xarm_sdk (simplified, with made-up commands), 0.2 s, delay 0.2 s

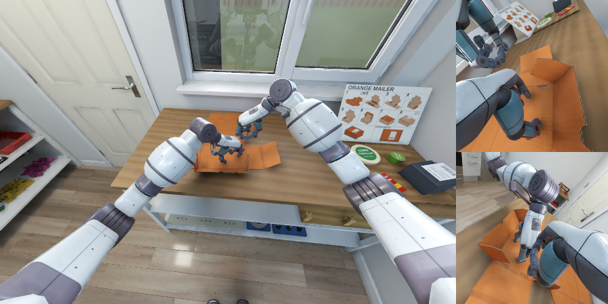R 703 -91 129, 0 -1 -100, 3 100 -1, 0, tips 24 51 131, 29 65 134, 9 55 83. L 669 -18 18, 1 -2 -100, -48 88 -2, 38, tips 23 -19 146, 21 -101 150, 8 -54 93. Base. Head 0 48. Camera 170 0 621, 67 0 -74, 0 -100 0
right.set_servo_cartesian([703.3, -91.0, 128.9, -179.7, 0.2, 178.1])
right.set_gripper_position(0)
right.move_thumb(23.9, 50.8, 131.5)
right.move_index(29.1, 65.1, 134.2)
right.move_middle(8.7, 54.7, 82.8)
left.set_servo_cartesian([669.4, -17.7, 18.0, -178.8, -0.3, -151.2])
left.set_gripper_position(274)
left.move_thumb(22.9, -18.9, 146.3)
left.move_index(21.2, -101.0, 149.9)
left.move_middle(8.5, -54.3, 93.2)
base.move(0.0, 0.0, 0.0)
head.move(0.0, 48.1)

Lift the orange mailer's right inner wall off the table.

right.set_servo_cartesian([703.1, -121.0, 125.7, -183.5, 0.1, 178.6])
right.set_gripper_position(81)
right.move_thumb(23.9, 31.4, 132.8)
right.move_index(27.9, 84.5, 135.6)
right.move_middle(8.7, 54.3, 88.1)
left.set_servo_cartesian([668.7, -15.9, 4.9, -180.6, -0.4, -151.2])
left.set_gripper_position(263)
left.move_thumb(23.8, -19.0, 146.5)
left.move_index(21.4, -98.4, 150.8)
left.move_middle(9.2, -54.2, 92.8)
base.move(-0.1, 0.1, 0.0)
